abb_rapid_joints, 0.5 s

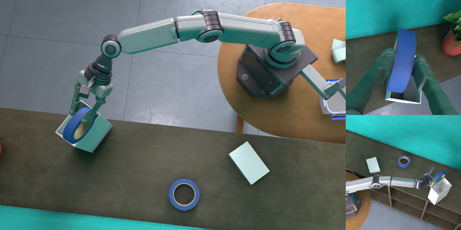R joints 26 51 45 47 48 118, 656 -191 359, 79 22 -58, 27 -96 0, 24. Camera 570 107 1200, -13 -16 -98, -78 63 0
MoveAbsJ [26.2,50.7,45.0,46.8,48.4,117.6], vmax, fine, tool0;
g_MoveTo 24.3;

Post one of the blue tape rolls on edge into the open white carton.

MoveAbsJ [30.2,57.2,37.9,53.2,50.1,111.3], vmax, fine, tool0;
g_MoveTo 18.4;
